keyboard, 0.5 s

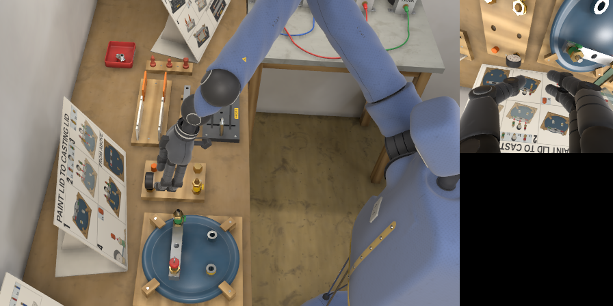R -97 1199 902, -33 94 -4, 20 3 -98, 38, tips 0 -31 176, 15 30 178, -15 30 178. Base. Camera 1389, 5 77 64, 100 -7 0

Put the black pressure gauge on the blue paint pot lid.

> a31 f20 w48 i10 q40 l11
